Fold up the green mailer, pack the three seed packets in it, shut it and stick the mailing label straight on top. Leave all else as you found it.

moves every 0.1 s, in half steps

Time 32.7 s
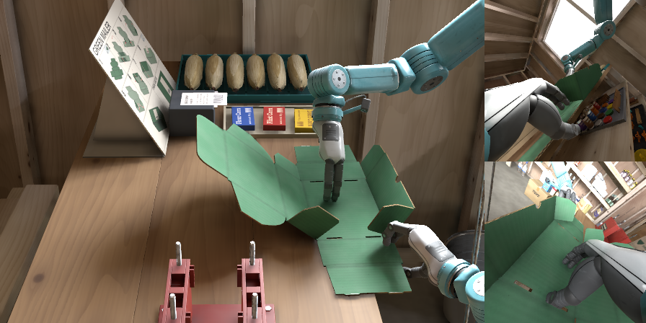C529 R547690564499600499494499400066t517505624i521585625m504586625e604648628 L571691506462568562535573442044t515483625i521424625m504424625e657648441

L471498498
L482490494498502499500
L490482487498504499500
L492472471498508499500
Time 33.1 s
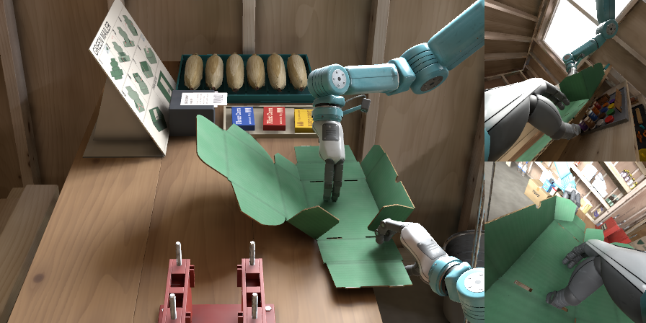C529 R547690564499600499494499400066t517505624i521585625m504586625e604648628 L568689505463569563535573441045t516483625i521424625m504424625e654647440

L493466454497512498500e481464463
L489462439494516495500e473450454
L483456437489520494500t499499499e461446455
L473434464485522493500e449442458
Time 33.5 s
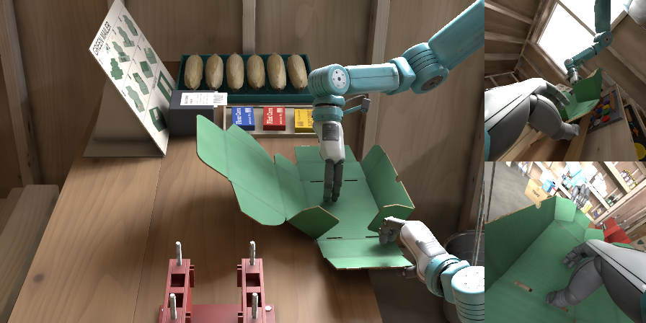C529 R547690564499600499494499400066t517505624i521585625m504586625e604647628 L566679492473573562529568432044t515483624i521424625m504424625e648638431

L463412499483524492500e436442465
L462408536482524494500
L462416562484520495500
L469430580484516495500t500498500
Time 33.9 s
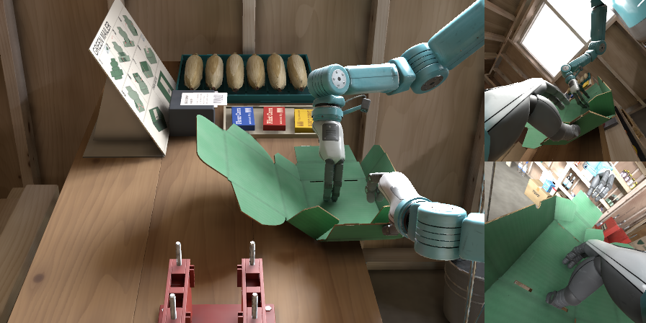C529 R547690564499600499494499400066t517505624i521585625m504586625e604647628 L559661501486582556520557421045t515484624i521424625m504424625e634629427

L475440592485512496500
L481454599492508497500
L488466604t499497500
L492482605t499498501e449512536
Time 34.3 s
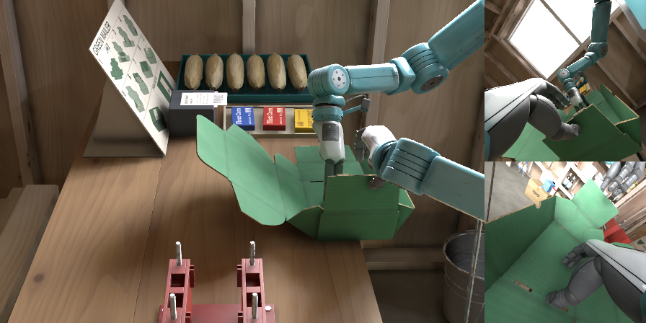C529 R547690564499600499494499400066t517505624i521585625m504586625e604647628 L556652522491585552517552417044t515483624i521424625m504424625e620629433

L491496599t500498501e452512539
L493504578
L494508551
L496506525
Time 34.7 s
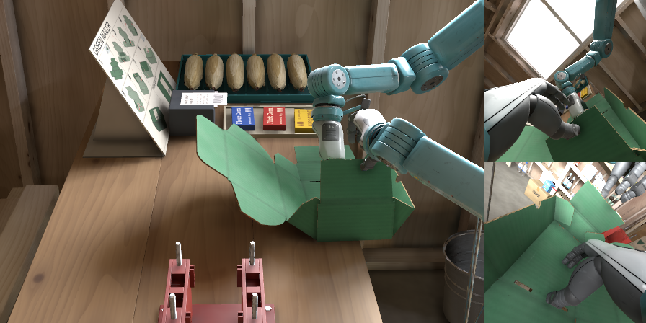C529 R547690564499600499494499400066t517505624i521585625m504586625e604647628 L556653536491585552517553417045t514483625i521424625m504424625e612631440

Lt501497499
hold
hold
L495486516491502498500
L492472529482504497500t501501500i500498500m500498500
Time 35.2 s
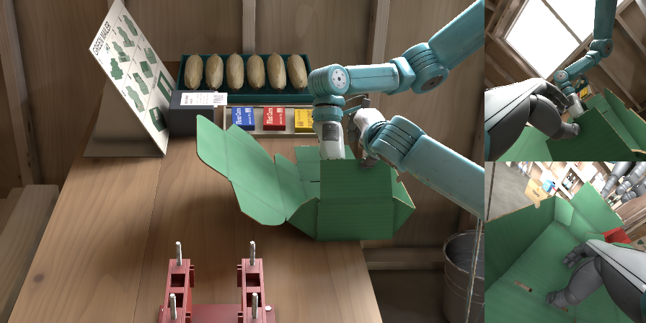C529 R547690564499600499494499400066t517505624i521585625m504586625e604647628 L556653537491585551517552416043t515482624i521424625m504424625e610631442

L496476528478500496500t501502500
L502488517476494494500t500503500i500498500m500498500
L509500505476484492500t500504500i500497500m500497500
L514506498479474491500i500498500m500498500
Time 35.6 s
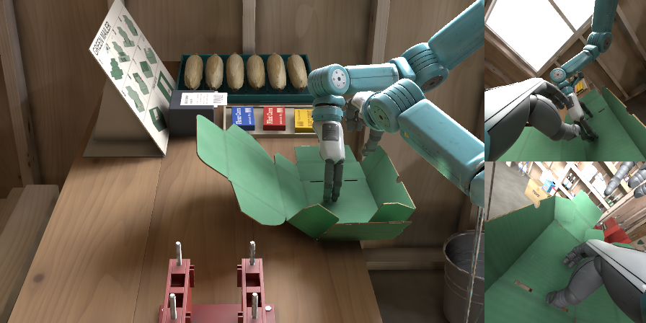C529 R547690564499600499494499400066t517505624i521585625m504586625e604647628 L556649541493594534522535409049t515485624i521421625m504421625e602625444

L518512496482468491500t500504500i500496500m500497500
L518512496483466492500i500498500
L521514496486464492500t500504500i500496500m500496500
L521516496489464491500t500502500i500498500m500498500
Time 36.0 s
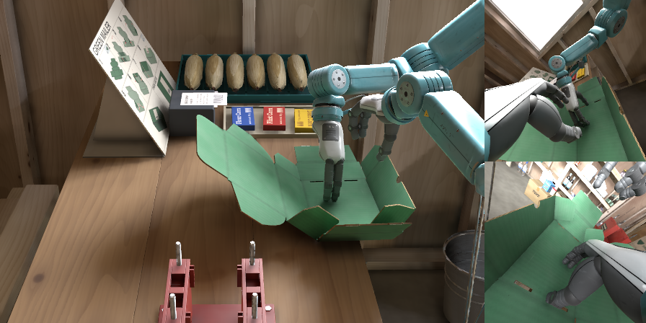C529 R547690564499600499494499400066t517505624i521585625m504586625e604647628 L561651539492598521546522414056t515489624i521418625m504418625e603624443

L521518496491464493500t500504500i500497500m500496500
L521518496491464493500t500502500m500498500
L521520496491462493500t500504500i500496500m500496500
L521522496492462494500t500502500i500498500m500498500
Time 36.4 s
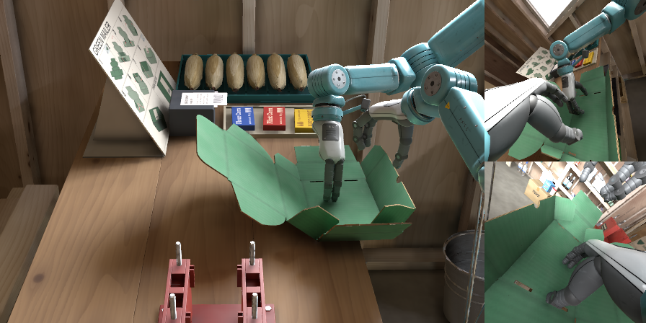C529 R547690564499600499494499400066t517505624i521585625m504586625e604647628 L566655538493599512569514428063t515492624i521414625m504414625e603629446

L521526496492462494500t500504500i500496500m500496500
L524532496492464494500i500498500m500498500
L522538497492468494500t500505500i500495500m500495500
L521544496494472495500t500502500i500498500m500498500
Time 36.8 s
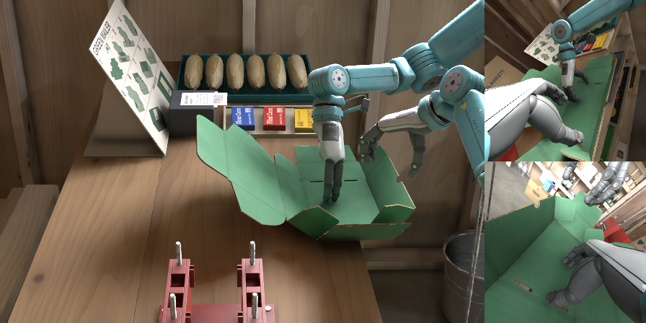C529 R547690564499600499494499400066t517505624i521585625m504586625e604647628 L571661537495600505585507449071t515496624i521410625m504410625e605636452

L515552497495482496500t500505500i500495500m500495500
L508558499t500503500i500498500m500498500e520520500
L503560500t500504500i500496500m500496500e519514495
L497554500500500500500e519512495
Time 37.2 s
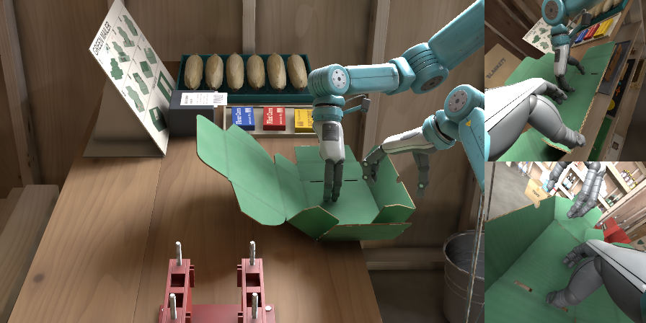C529 R547690564499600499494499400066t517505624i521585625m504586625e604648628 L574673536496600502589505455080t515501624i522406626m504406625e609641453

L483538499e510506497
L468524498
L458518498
L457516497
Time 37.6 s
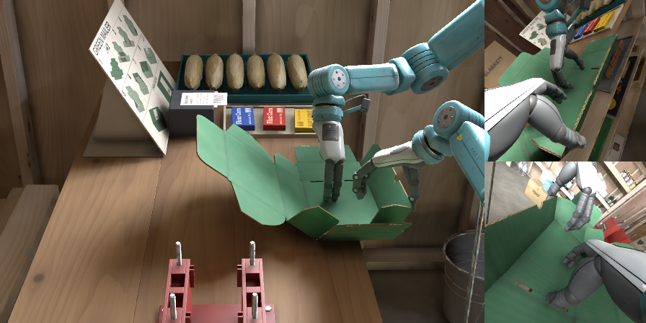C529 R547690564499600499494499400066t517505624i521585625m504586625e604648628 L569679536496600502589505456084t515503624i522404626m504404625e609641453

L468528496
L482540497500500503500
L490546497
L490544497502500501500
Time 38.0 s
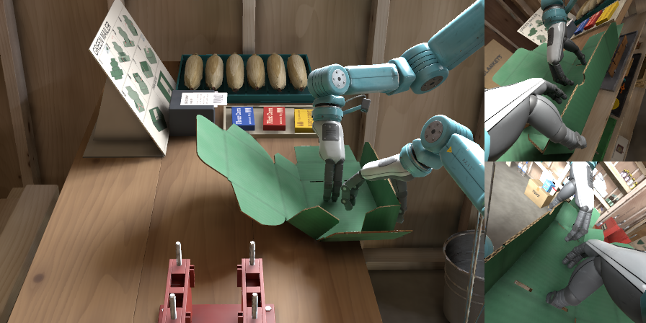C529 R547690564499600499494499400066t517505624i521585625m504586625e604648628 L565686535495600502589506456084t515503624i522404626m504404625e611642453

L491540498502500501500
L496532499t500499500
R504520505502506494500 L497522500
R504510505500512490500t499504501i500499501m500498501 L498522499
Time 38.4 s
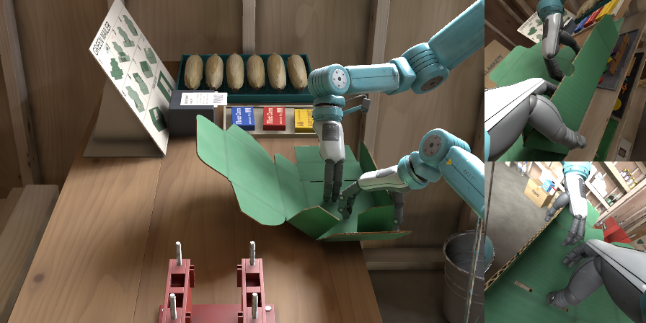C529 R547690564500600499492499400066t515505624i521585625m504587625e604648628 L563691535492600504589509456082t515502624i522404626m504405624e613644453

R501496506497520488500t500507500i500496500m500498500
R499484507497526485500t501510500i500493500m500496500 Lm500497502
R494474518497528485500t501515499i500490499m500495499 Li499500500
R489474534498530483500i500492499m500495499 Lm500496503
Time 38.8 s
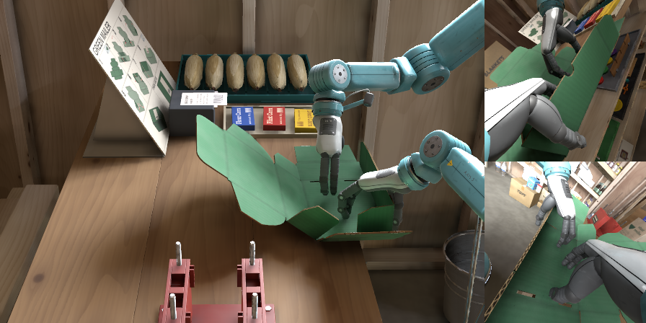C529 R548687566508600496478498402053t515514624i521580625m504584625e605648629 L563691536491599504589510456082t515502624i521404626m504406624e613644453

R485476559496532482500t500496500i501503500m500498500
R480478578493532482500t499493501i501504501m500498501 Lm500495503
R479486580493532482500 Lt499500501
R479494570493534482500t500499500i500499500 Lm500494502
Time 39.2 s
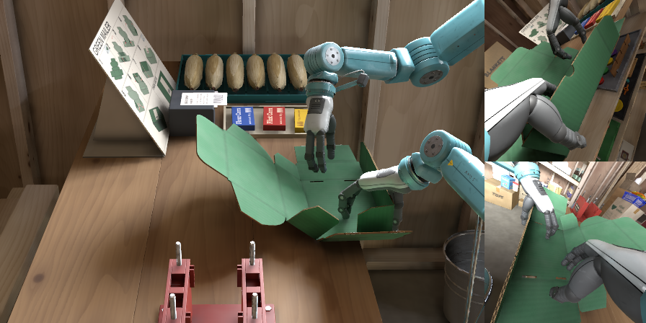C529 R545681581520597488453499412050t515514624i521579626m504580625e607647637 L563690536490599504589511456082t515502624i521404625m504407625e613644453

R482500557492534484500m500499500 Lt499499500m500493502
R483502548491534485500t500501500 Lm500493502
R484504543491534485500t500501500m500499500 Lt500499500i500502500m500500501
R487508540490534487500 Lt501497501i500503500m500502500
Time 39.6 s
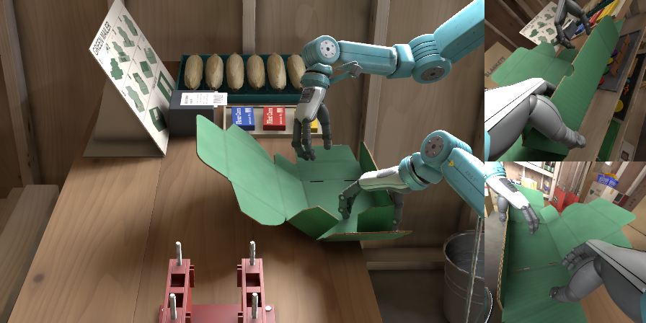C529 R542681590526594478435500424049t515515624i521578625m504579625e611647641 L563690536490599504589511456081t515502625i521404626m504407625e613644453

R487508536487534487500t500504500i500497500m500498500 Lt501499500i500502500
R488508531486534489500t500502500i500498500m500498500 L502520497t501500500i501500500m500501501
R490510525487534490500t500503500i500498500 Lt500502500i501499500
R493512519486530492500t500499500i499500500
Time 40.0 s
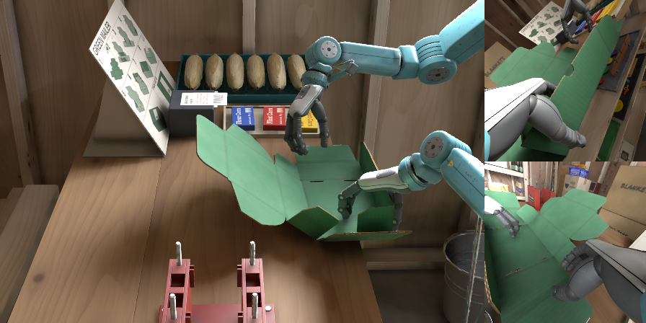C529 R540682597526588460416500446044t515518624i521576625m504577625e616649644 L563691536490599504589511456081t516502625i521406625m504407624e613644453

R493510512489524494500t500499500i499500500 Lt500501500i500499500m500501501
R495508506492516497500t500499500i500500501 Li500499500
Ri501500500
R497504500
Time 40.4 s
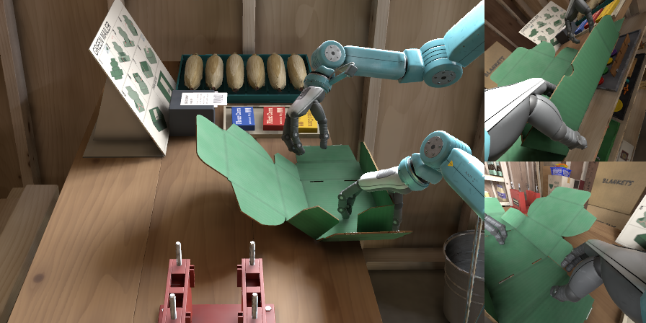C529 R539683599523585452410500456044t515517624i521576626m504577625e619650644 L563691536490599504589511456083t515504625i521405625m504406624e613644453

hold
hold
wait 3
R496502499
hold
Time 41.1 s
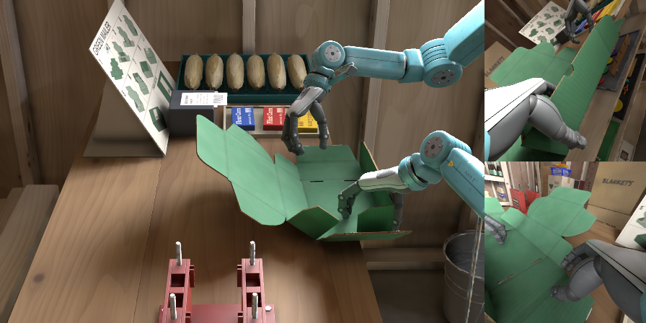C529 R539684598523585452410500456044t515517624i522576625m504577625e619650644 L563691536490599504589511456083t515504625i521405625m504406624e613644453

hold
hold
R498502503497508498500
R496504505494516498500
R495504506490524497500
